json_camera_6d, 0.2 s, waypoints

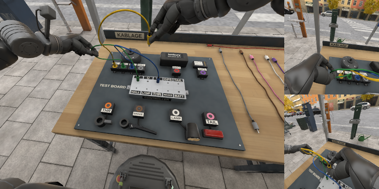R 28 -175 330, -64 50 58, -13 -82 56, 1, tips 13 36 124, 16 58 127, 7 45 64, -10 42 58, -22 41 52. L -203 -180 479, 67 29 68, 22 80 -56, 0, tips 17 -40 123, 16 -54 124, 6 -43 72, -10 -40 64, -21 -39 58. Base. Camera 417, -2 -57 -82
{"right": {"position": [0.028, -0.175, 0.330], "rotation": [-0.755, -0.284, -0.591, -0.129, -0.819, 0.559], "gripper": 0.001, "thumb": [0.013, 0.036, 0.124], "index": [0.016, 0.058, 0.127], "middle": [0.007, 0.045, 0.064], "ring": [-0.010, 0.042, 0.058], "little": [-0.022, 0.041, 0.052]}, "left": {"position": [-0.203, -0.180, 0.479], "rotation": [0.711, -0.523, -0.469, 0.221, 0.800, -0.558], "gripper": 0.000, "thumb": [0.017, -0.040, 0.123], "index": [0.016, -0.054, 0.124], "middle": [0.006, -0.043, 0.072], "ring": [-0.010, -0.040, 0.064], "little": [-0.021, -0.039, 0.058]}, "base": [0.000, 0.000, 0.000]}

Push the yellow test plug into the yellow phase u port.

{"right": {"position": [0.029, -0.154, 0.361], "rotation": [-0.755, -0.285, -0.591, -0.129, -0.818, 0.560], "gripper": 0.000, "thumb": [0.015, 0.044, 0.122], "index": [0.017, 0.049, 0.124], "middle": [0.007, 0.045, 0.064], "ring": [-0.011, 0.042, 0.057], "little": [-0.021, 0.041, 0.052]}, "left": {"position": [-0.204, -0.180, 0.479], "rotation": [0.711, -0.524, -0.468, 0.221, 0.799, -0.559], "gripper": 0.005, "thumb": [0.014, -0.030, 0.125], "index": [0.016, -0.059, 0.126], "middle": [0.006, -0.043, 0.074], "ring": [-0.010, -0.040, 0.065], "little": [-0.021, -0.039, 0.059]}, "base": [0.000, 0.000, 0.000]}
